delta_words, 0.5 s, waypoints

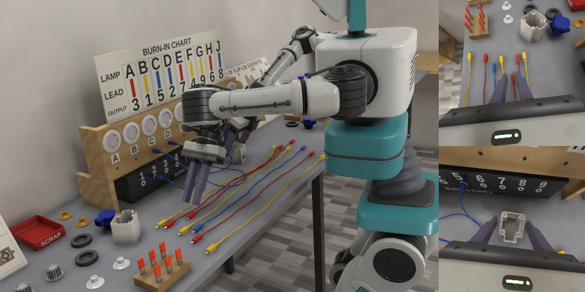R -8 562 1462, -38 86 33, 66 0 75, 80. L -142 558 1077, -33 82 -46, -81 0 59, 26. Base. Camera 1393, -4 35 94, 99 11 0

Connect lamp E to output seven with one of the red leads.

R right 9 up 59 away 6 cw 3 close 40 B500500500
